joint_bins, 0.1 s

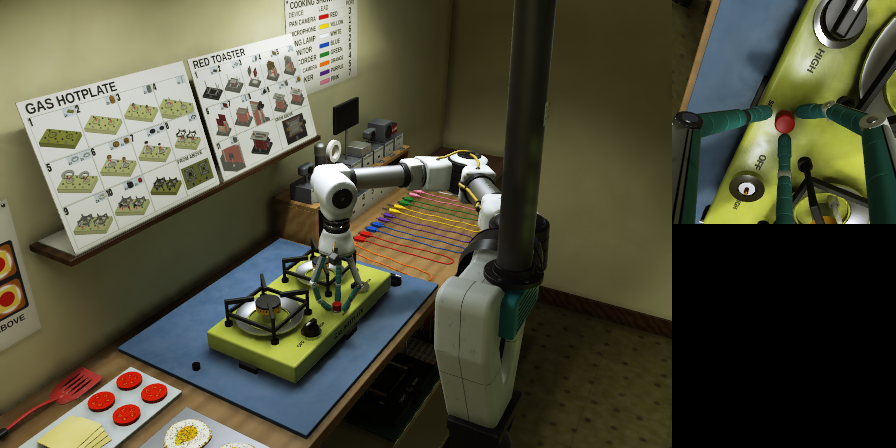R joints 88 60 -82 113 -91 94 -124, 443 -219 90, 1 0 -100, 100 -5 1, 30, tips 0 -21 200, 19 10 200, -18 11 200. Torso joints 342. Base. Camera -216 832 914, 48 -76 -44, -85 -53 -1

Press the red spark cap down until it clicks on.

129 128 129 128 129 129 128 44 128 128 128 128 128 128 128 128 128 128 128 128 128
